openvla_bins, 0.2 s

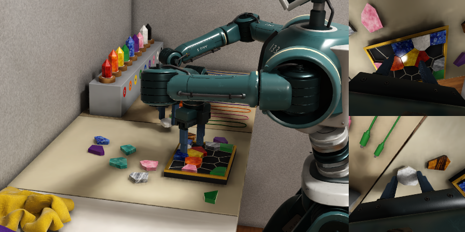R -21 8 1879, -4 94 35, 68 28 -68, 52. L 52 85 1634, -2 94 35, 64 -25 73, 65. Base. Camera 715, 3 -94 -35

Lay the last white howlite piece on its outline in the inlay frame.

138 121 105 128 144 133 106 112 126 114 128 136 131 155 128 128 128
